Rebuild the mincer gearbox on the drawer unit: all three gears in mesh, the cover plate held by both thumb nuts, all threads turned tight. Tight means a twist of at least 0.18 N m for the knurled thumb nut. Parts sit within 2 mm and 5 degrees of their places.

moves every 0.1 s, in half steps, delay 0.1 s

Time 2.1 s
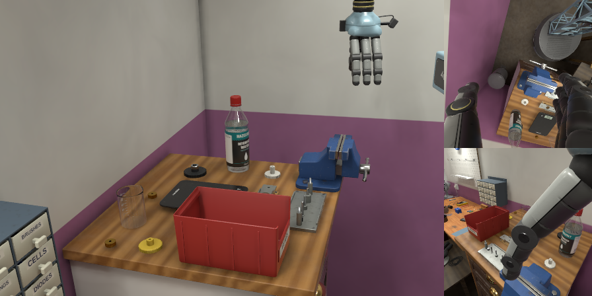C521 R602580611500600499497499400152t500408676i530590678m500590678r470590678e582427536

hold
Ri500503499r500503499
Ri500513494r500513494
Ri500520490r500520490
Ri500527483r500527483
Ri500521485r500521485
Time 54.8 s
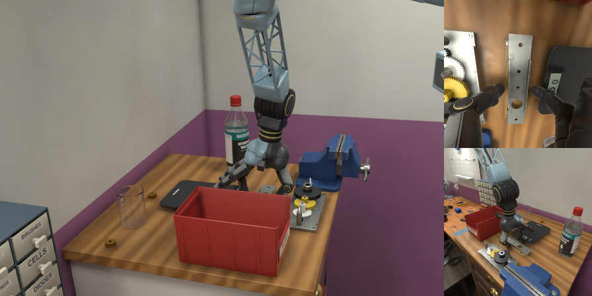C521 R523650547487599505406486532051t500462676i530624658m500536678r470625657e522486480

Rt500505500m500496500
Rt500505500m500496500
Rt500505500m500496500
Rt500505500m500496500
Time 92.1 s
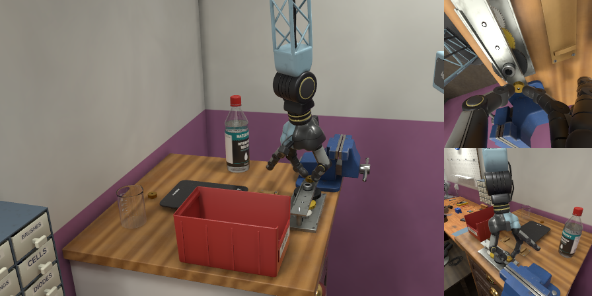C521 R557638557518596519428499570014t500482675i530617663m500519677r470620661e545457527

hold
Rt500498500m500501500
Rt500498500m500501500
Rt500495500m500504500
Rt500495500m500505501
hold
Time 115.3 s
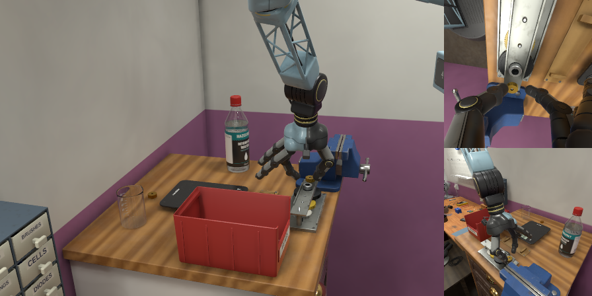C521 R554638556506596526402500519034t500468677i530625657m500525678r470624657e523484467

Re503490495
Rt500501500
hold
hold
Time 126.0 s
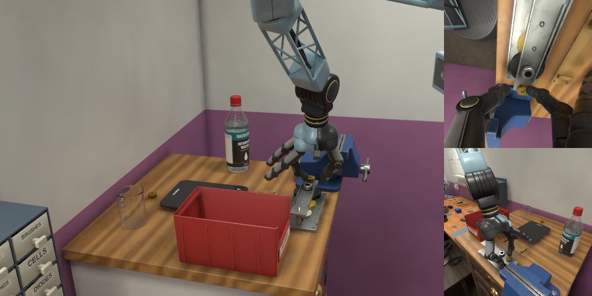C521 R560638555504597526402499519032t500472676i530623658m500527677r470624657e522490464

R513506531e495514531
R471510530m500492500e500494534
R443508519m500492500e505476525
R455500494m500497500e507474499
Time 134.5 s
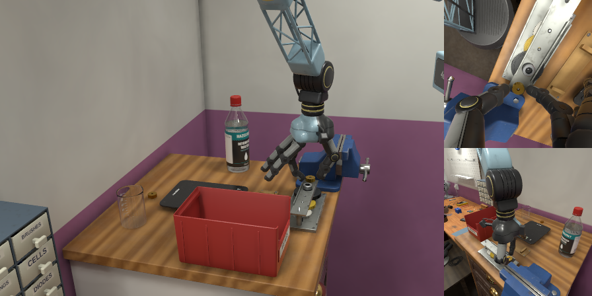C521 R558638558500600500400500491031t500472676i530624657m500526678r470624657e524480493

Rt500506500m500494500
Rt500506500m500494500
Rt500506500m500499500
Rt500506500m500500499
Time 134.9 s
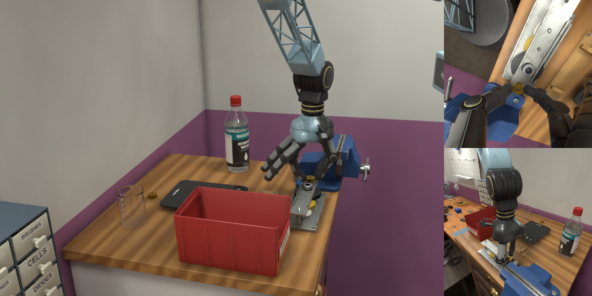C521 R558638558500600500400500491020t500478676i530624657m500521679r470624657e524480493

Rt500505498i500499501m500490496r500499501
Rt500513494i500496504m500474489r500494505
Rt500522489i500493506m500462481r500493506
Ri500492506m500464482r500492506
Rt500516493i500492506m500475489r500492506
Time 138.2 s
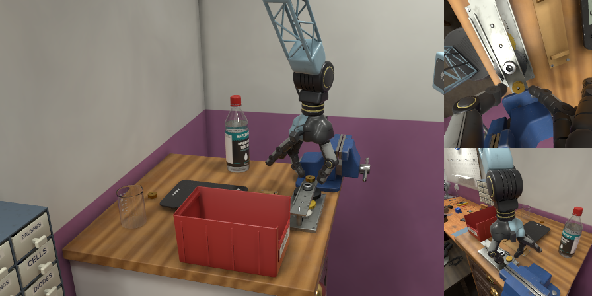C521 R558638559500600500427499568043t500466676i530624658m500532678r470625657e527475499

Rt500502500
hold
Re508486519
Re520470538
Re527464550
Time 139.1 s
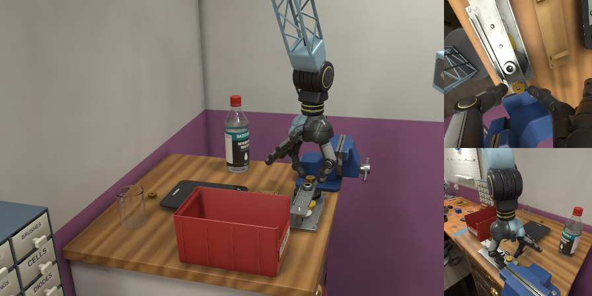C521 R558638558500600500427500568039t500468676i530625657m500530678r470625657e533467511

Re533472551
Re532476547
Re533478548
Re534480550
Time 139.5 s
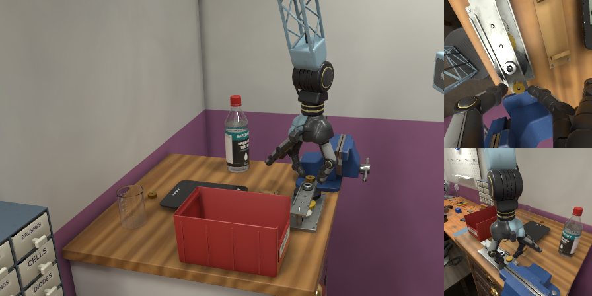C521 R558638558500600500427500568039t500468676i530625657m500530678r470625657e540462521

Re534482550
Re536484548
Re536486548
Re536486545
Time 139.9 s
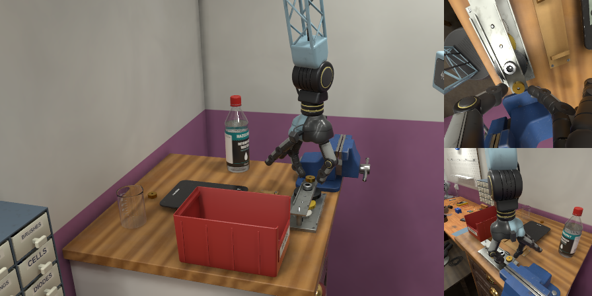C521 R558638558500600500427500568039t500468676i530625657m500530678r470625657e547458530

Re536490545
Re535492544
R502500499e532492541
Re531496537
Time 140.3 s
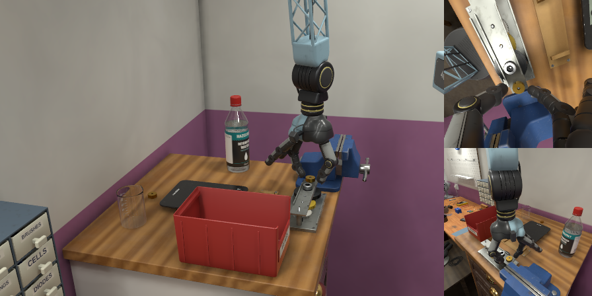C521 R558638559500600500426500568039t500468676i530625657m500530678r470625657e554455539

Re527496532
Re523498527
hold
Re514500517
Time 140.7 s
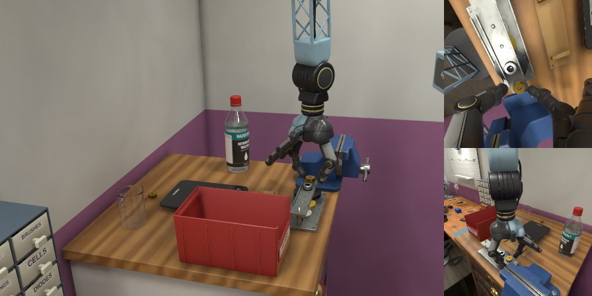C521 R558638559500600500427500568039t500468676i530625657m500530678r470625657e559454546

hold
hold
Re509500511
hold
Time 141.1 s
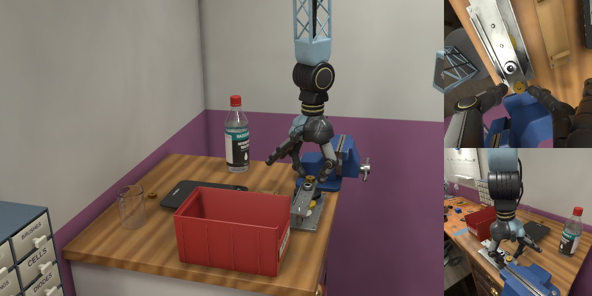C521 R558638559500600500427500568039t500468676i530625657m500530678r470625657e561454548

hold
hold
hold
Re509500508
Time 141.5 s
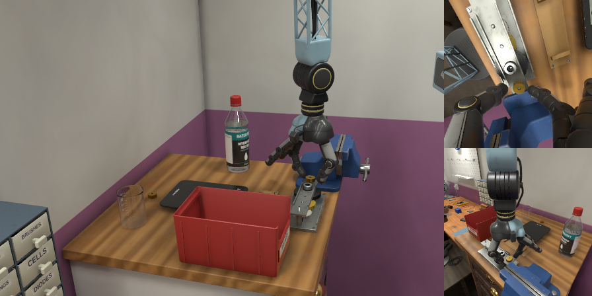C521 R558638559500600500427500568039t500468676i530625657m500530678r470625657e562454549

hold
hold
R499492498
R499480498
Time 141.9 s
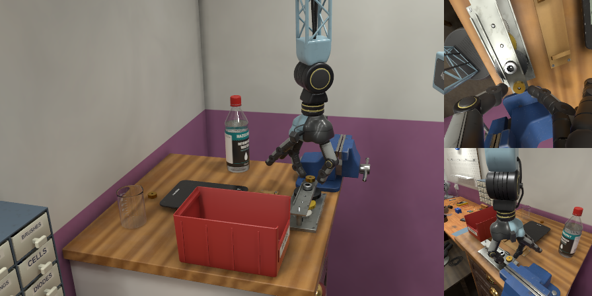C521 R558638559500600500427500568039t500468676i530625657m500530678r470625657e563454550

R500466500
R500456500500502500500e549460511
R481456503500504500500e550464515
R456464503497508500500e544478521
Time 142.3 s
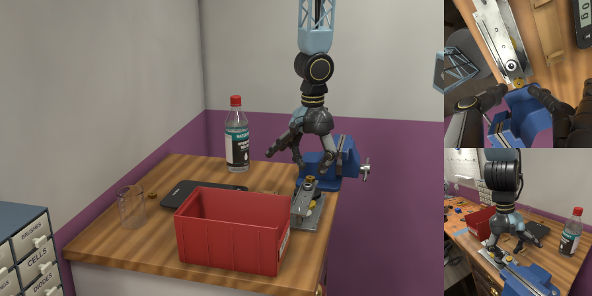C521 R558631559500600501427499568039t500468676i530625657m500530678r470625657e569448551

R424476507497514500500e531494524
R400484509498520501500e517510523
R386488511498522501500e500520518
R380490510498522501500e485526513
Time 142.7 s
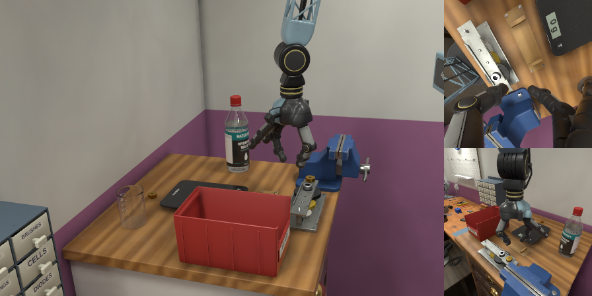C521 R541626560500600500435500576039t500468676i530625657m500530678r470625657e575446554

R376494511498522501500e474530506
R376498511500524503500e466536503
R376500511500524503500e462540498
R378502511500522503500
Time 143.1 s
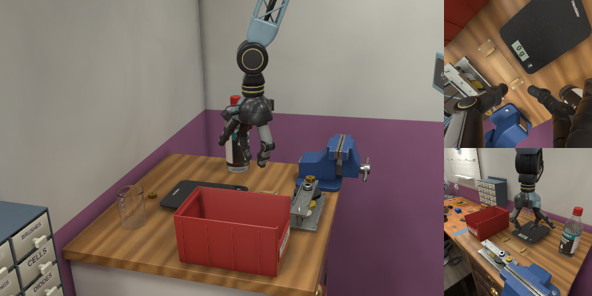C521 R516625563499600499449500586039t500468676i530625657m500530678r470625657e570453556

R378504511500522503500
R378506511501522504500
R378508511501524504500
R378510511501524504500e448560489
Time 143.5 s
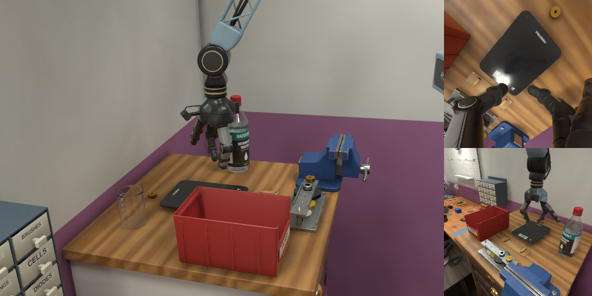C521 R491626565498600499463500593039t500468676i530625657m500530678r470625657e561462555

R377512513501522504500
R378516511501522504500
R383518510501522504500
R390522509503520503500
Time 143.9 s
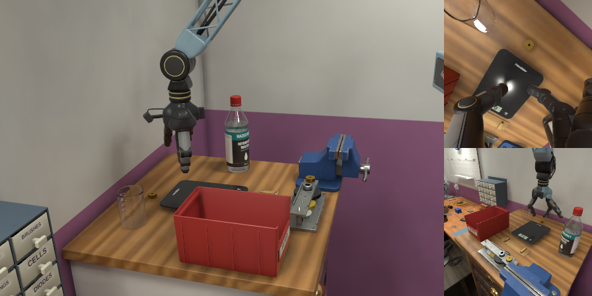C521 R465628567497600499480500598039t500468676i530625657m500530678r470625657e550476552

R404526511501518502500e458582478
R421530506501514502500
R447536506501510504500
R471542503
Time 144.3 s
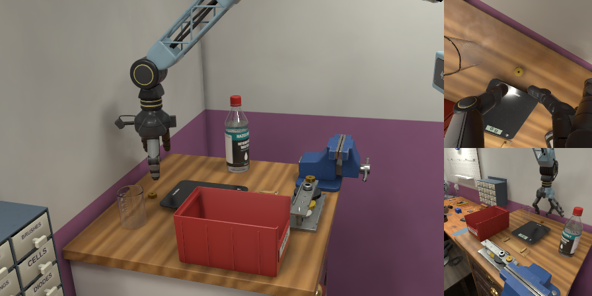C521 R447634569496600499492500600039t500468676i530625657m500530678r470625657e540494547

R491538502503502503500
R500528500
R500514500
R501508502
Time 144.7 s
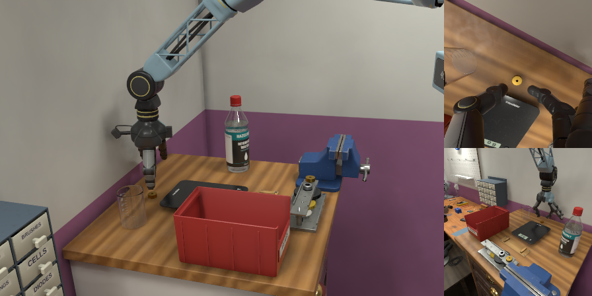C521 R444641569495600500493500600039t500468676i530625657m500530678r470625657e537502545

R501504502500500500500
hold
hold
R500498500
hold
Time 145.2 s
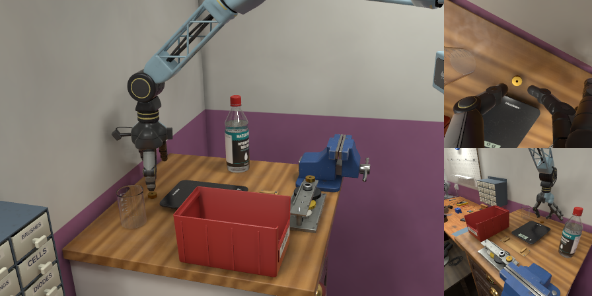C521 R444641569495600500493499600039t500468676i530625657m500530678r470625657e537503545

R499506498
R499518496
R500534494498500501500
R499546496
R500546497
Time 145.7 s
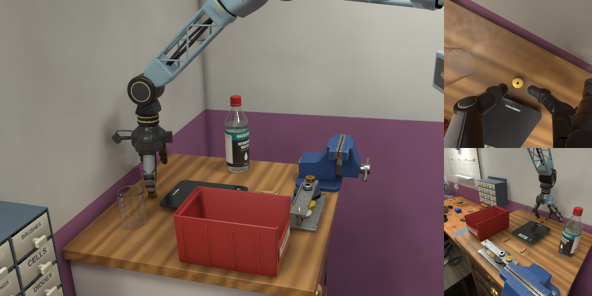C521 R444645569495600500493500600039t500468676i530625657m500530678r470625657e536506545

R500534497
R500516500
R502508499
hold
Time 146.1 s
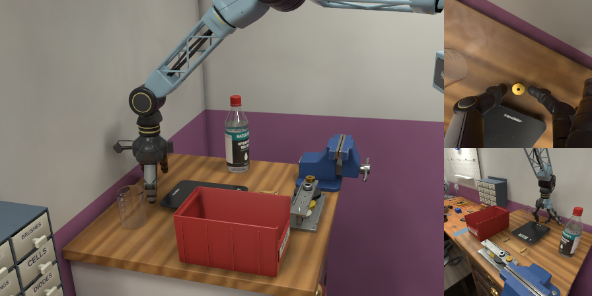C521 R444651568494600499493500600039t500468676i530625657m500530678r470625657e535511545

hold
R502504499t500503500m500498500
R502502499t500506500m500495500
R500500500
Rt500506500m500495500
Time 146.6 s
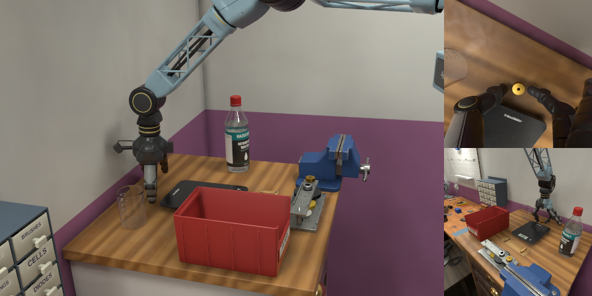C521 R444651568494600499493500600036t500469676i530625657m500528678r470625657e535511545

Rt500506500m500495500
Rt500506500m500495500
Rt500506500m500495500
Rt500506500m500495500
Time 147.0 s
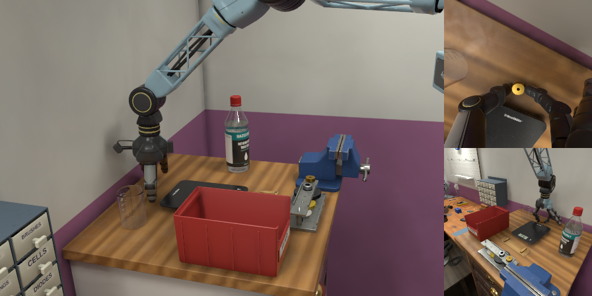C521 R444651568494600499493500600023t500476676i530625657m500522678r470625657e535511545

Rt500503499i500499501m500496499r500499501
Rt500505498i500495504m500492497r500496503
Rt500507497i500493506m500488495r500493506
Ri500492506r500493506
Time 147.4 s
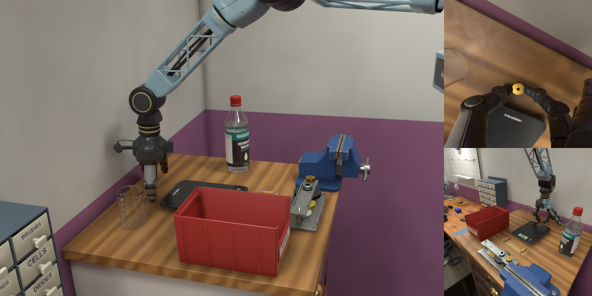C521 R444651568494600499493500600020t500477676i530623658m500521678r470624658e535511545

R503494500t500509497i500492506m500488496r500492506
R506484498500498500500i500492506r500492506
R515468493500494500500i500492505r500492506e512458508
R527458485500492500500i500492505r500492505e518440511
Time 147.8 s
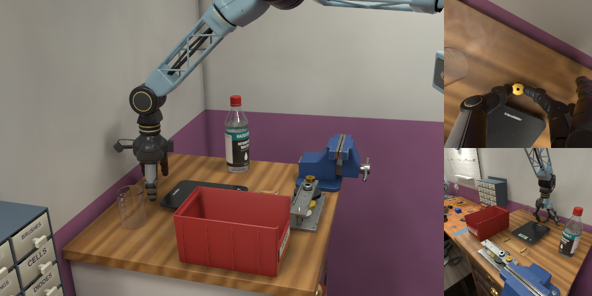C521 R445650568495600499493500600019t500478676i530614666m500520678r470614666e536509545

R547450478500486500500i500492505r500492505e524418513
R567450467500480500500i500492505r500493504e529406512
R586450456500474500500i500492505r500493504e537394510
R599452447499470498500i500492504e542396509
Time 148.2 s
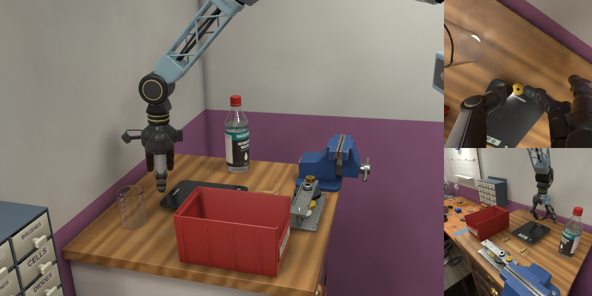C521 R453641564494600499483500599019t500478676i530604672m500520678r470605672e540493548

R608456445499468498500e545402506
R612462444499468498500r500497501e545410504
R614468443500466497500i500498501e544418499
R614470443499466496500r500497501e541426496
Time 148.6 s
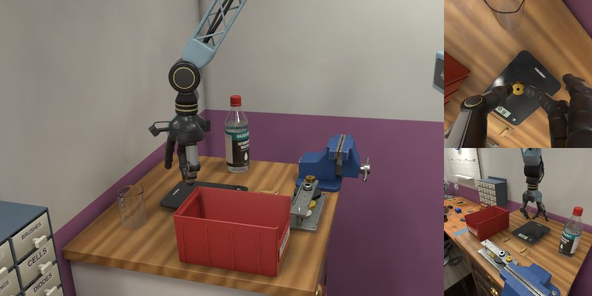C521 R475632553494600499462499592019t500478676i530596676m500520678r470599675e549472548

R615474441497466497500r500497501e540432492
R617478443499466498500e538436489
R615480441499464498500
R615482441500464497500
